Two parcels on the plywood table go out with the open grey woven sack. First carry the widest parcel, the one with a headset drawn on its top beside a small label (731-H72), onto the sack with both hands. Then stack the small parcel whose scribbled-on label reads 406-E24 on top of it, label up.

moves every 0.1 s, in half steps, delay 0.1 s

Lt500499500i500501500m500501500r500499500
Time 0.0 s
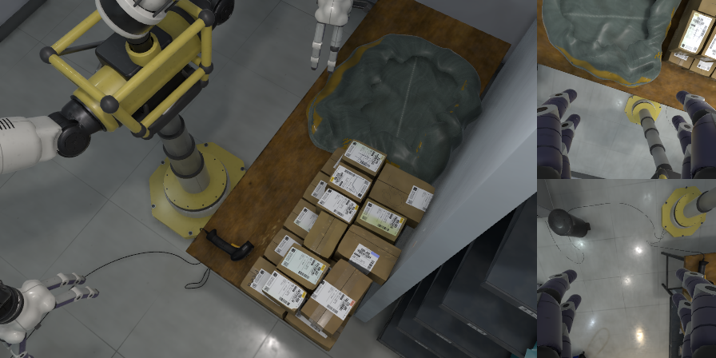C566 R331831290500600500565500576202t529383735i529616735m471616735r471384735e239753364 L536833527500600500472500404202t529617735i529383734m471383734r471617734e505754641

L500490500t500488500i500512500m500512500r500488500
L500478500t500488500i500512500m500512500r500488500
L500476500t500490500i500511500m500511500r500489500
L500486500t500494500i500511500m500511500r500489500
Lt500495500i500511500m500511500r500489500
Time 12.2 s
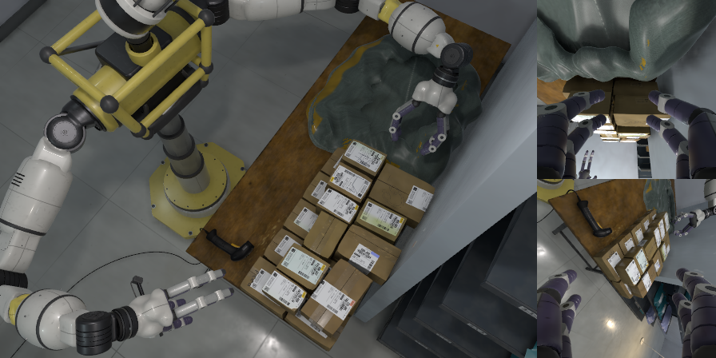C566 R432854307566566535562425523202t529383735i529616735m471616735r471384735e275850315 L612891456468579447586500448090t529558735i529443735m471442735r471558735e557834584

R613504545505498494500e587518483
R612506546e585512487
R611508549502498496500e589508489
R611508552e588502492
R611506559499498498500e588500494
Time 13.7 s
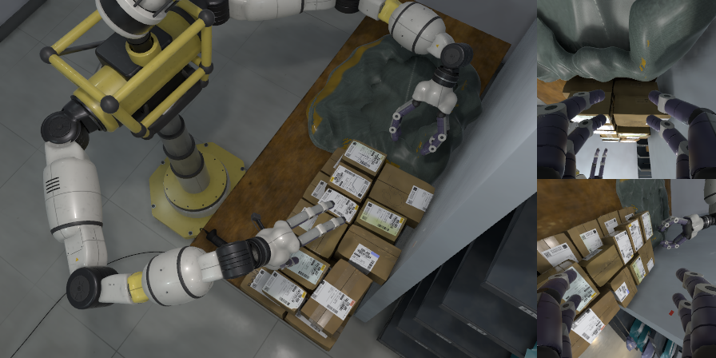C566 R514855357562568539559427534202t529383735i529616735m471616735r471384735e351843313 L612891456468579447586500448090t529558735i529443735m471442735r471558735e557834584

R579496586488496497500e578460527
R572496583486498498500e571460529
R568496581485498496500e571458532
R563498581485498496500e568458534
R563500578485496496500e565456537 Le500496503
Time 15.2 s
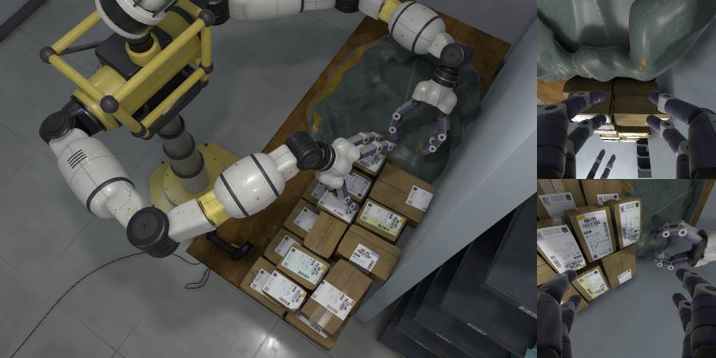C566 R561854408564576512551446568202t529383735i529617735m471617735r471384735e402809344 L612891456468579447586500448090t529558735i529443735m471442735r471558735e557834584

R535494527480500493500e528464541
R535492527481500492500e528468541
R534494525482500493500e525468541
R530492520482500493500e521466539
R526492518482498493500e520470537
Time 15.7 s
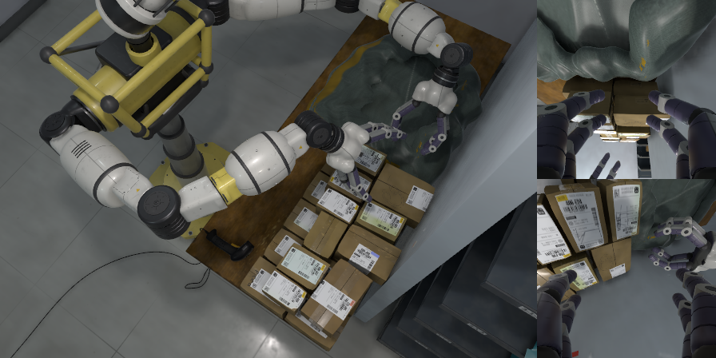C566 R570852415568574501547456576202t529383735i529617735m471617735r471384735e411800355 L613891456468579447586500448090t529558735i529443735m471442735r471558735e557834584

R525490516482498493500e519474536
R525492516484500495500e517474537
R524490515485500494500e516476535
R521488514486500495500e514480532
R517492512486498495500e511480529
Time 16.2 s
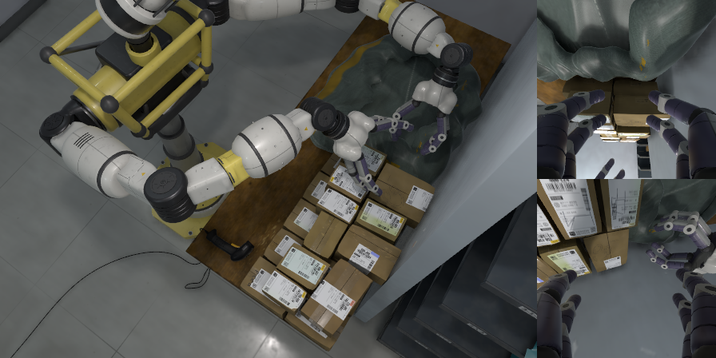C566 R577849419571570491545465583202t529383735i529617735m471617735r471384735e416793365 L612891456468579447586500448090t529558735i529443735m471442735r471558735e557834584

R516490511488498494500e508478524
R514492509489500496500
R513492510492500496500
R512494509492500496500
R509494506492500496500
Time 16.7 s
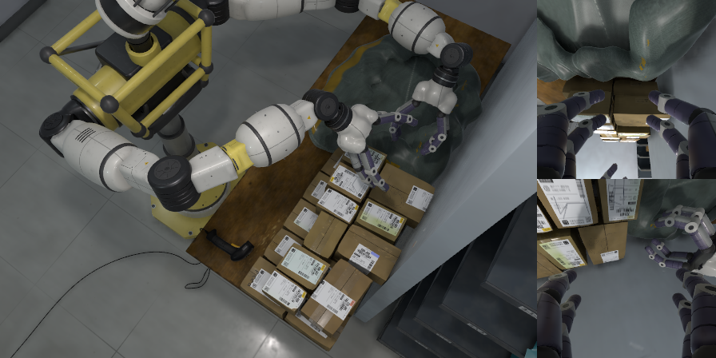C566 R581847422573566485543472586202t529383735i529617735m471617735r471384735e419789372 L613891456468579447586500448090t529558735i529443735m471442735r471558735e557834584

R508494507e504488515
R506494505496500498500e502488513
R505496504e502492509
R501500502497498500500
hold
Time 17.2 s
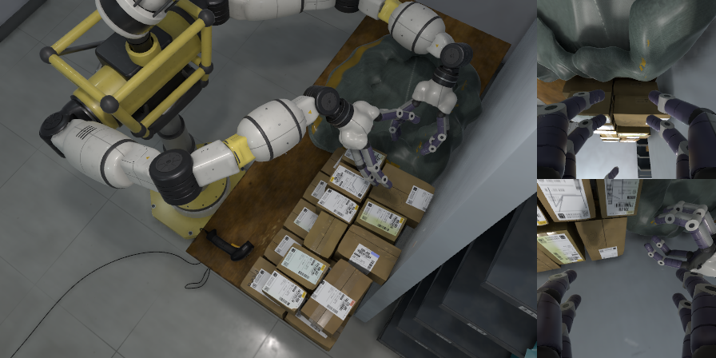C566 R583846423574565483542475587202t529383735i529617735m471617735r471384735e420787376 L612891456468579447586500448090t529558735i529443735m471442735r471558735e557834584

R500500500
hold
hold
R515516496 L502506496
R528534491 L507512492
R543556488 L512522486
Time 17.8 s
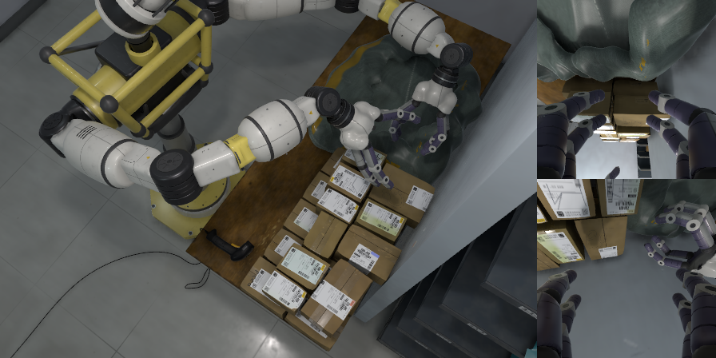C566 R585847423574565483542475588202t529383735i529617735m471617735r471384735e420787376 L613892456468579447586500448090t529558735i529442735m471442735r471558735e557834584

R551564485 L515526484
R552568483e528550527 L513524480
R550568483e525546526 L515524484
R542564483 L514522485
R534558485 L512518486
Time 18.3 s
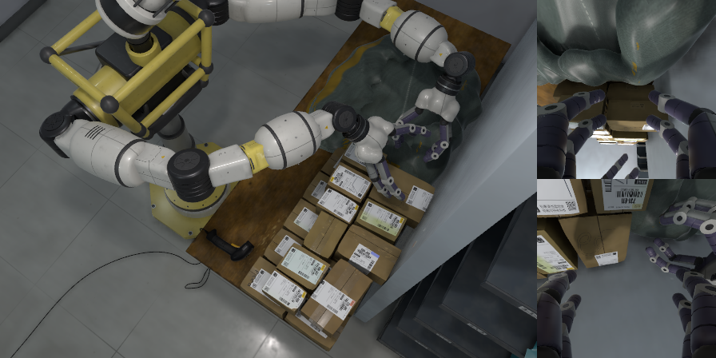C566 R597864419574566483542475588202t529383735i529617735m471617735r471384735e428800383 L616898452467578447585501448090t529558735i529443735m471442735r471558735e557837577

R525544486 L509514488
R517536492 L506512491
R509518496
R502506499
hold
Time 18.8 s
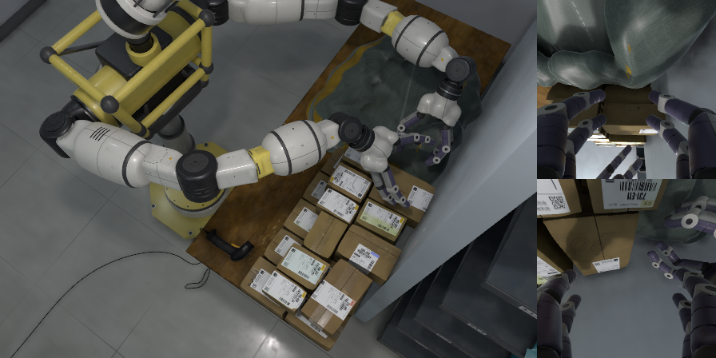C566 R602873416574565483542475587202t529383735i529617735m471617735r471384735e431808386 L618901449468579447586500448090t529558735i529443735m471442735r471558735e557838573

hold
R508522497 L504510495
R512542493 L504520489
R507546490 L506526485
R497532482e495508486 L506526485
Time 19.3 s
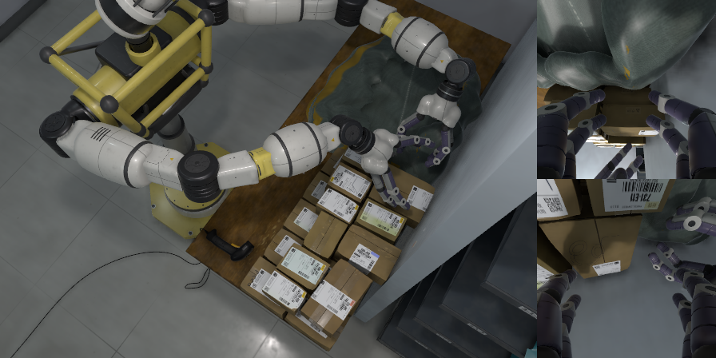C566 R604878415574565483542475588202t529383735i529617735m471617735r471384735e432811387 L619903448468579447586500448090t529558735i529443735m471442735r471558735e557838572

R484516479 L505520486
R482510476 L503518488
R489518478 L504514492
R497524492503500500500t500497499
R504512509510494500500
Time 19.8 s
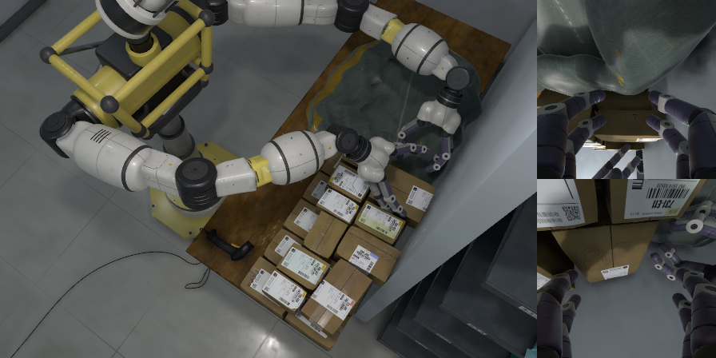C566 R601883411575564483541475588202t529387736i529617735m471617735r471384735e430812382 L620908445468579447586500448090t529558735i529443735m471442735r471558735e557841567

R508498521517490500500t501495498
R512488526524488499500 L500500500
R516486535526486498500
R517486537528484497500t502502501
R519488536526486495500t502504502e497530490 L500500500
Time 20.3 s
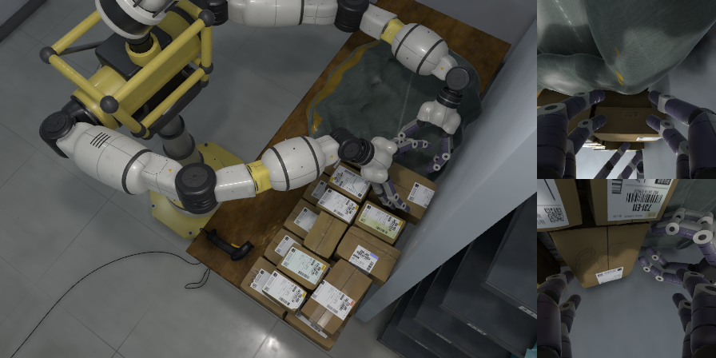C566 R603881417575566499534463587202t529379733i529617735m471617735r471384735e429816380 L620908445468579447586500448090t529558735i529443735m471442735r471558735e557841567

R513492520519492496500t501504502
Rt500503501 L499500498
R502498506
R502500506503498498500t500506502
Rt500507502
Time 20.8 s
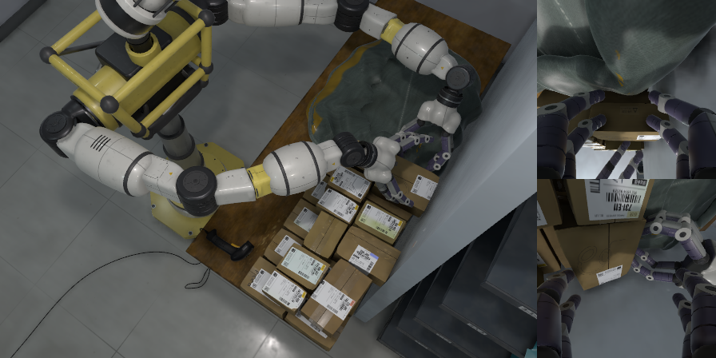C566 R605879421576565508530455584202t530379733i529617735m471617735r471384735e429820379 L620908446468579447586500449090t529558735i529443735m471442735r471558735e557841567

R502500506 L499500496
Rt500508503
R501500504t500508503
R495502494
R490508483t500508503
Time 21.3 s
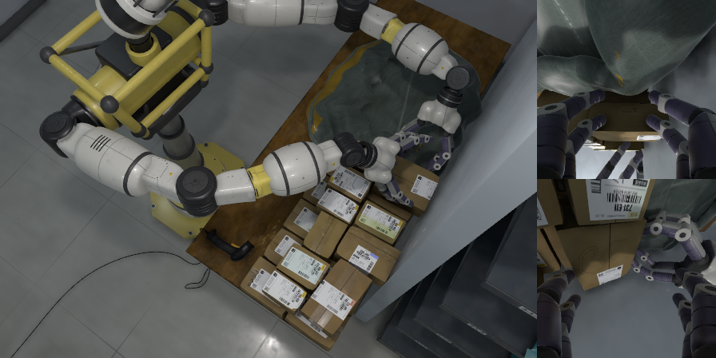C566 R605879420575565508529455585202t530382734i529617735m471617735r471384735e429820379 L620908446468579447586500448090t529558735i529443735m471442735r471557735e557841567

R494528485
R501542494 Lr500501500
R509538516t500499500 L496502495
R514514525 L493500490
R514498525t500501500 L490498487
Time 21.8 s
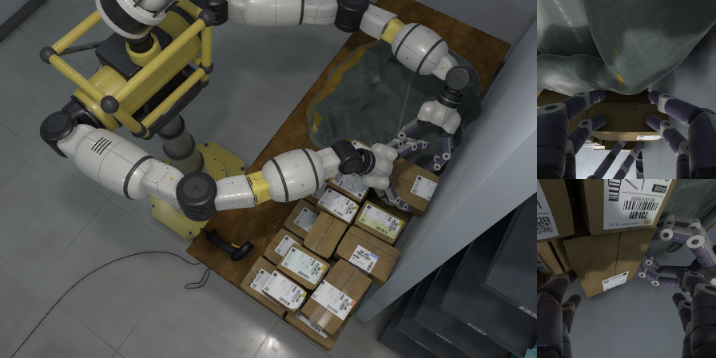C566 R605886419576565509529454584202t529383735i529617735m471617735r471384735e428824376 L620908445468579447586500449090t529558735i529443735m471442735r471558735e557841567

R510492520 L492494486r500501500
R508478514e500486507 L493478488
R505456514t501512505 L494456489
R505430516t501515506 L495428494
R504422519t501517506 L496420498
